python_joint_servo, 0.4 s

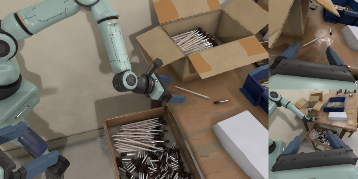R joints -22 3 -28 113 56 65 60, 340 -82 1041, 19 89 -41, 98 -20 1, 94. L joints 46 45 40 107 37 -69 131, 463 434 784, 57 66 -49, 76 -65 0, 94. Torso joints 271. Camera 656 -250 1518, -32 60 -73, 88 48 0
right.servo_j([-0.377, 0.060, -0.494, 1.967, 0.980, 1.132, 1.050])
right.gripper.move(0.094)
left.servo_j([0.805, 0.793, 0.700, 1.873, 0.648, -1.197, 2.280])
left.gripper.move(0.094)
torso.move(0.271)

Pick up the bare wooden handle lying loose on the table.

left.servo_j([0.800, 0.853, 0.674, 1.753, 0.617, -1.135, 2.249])
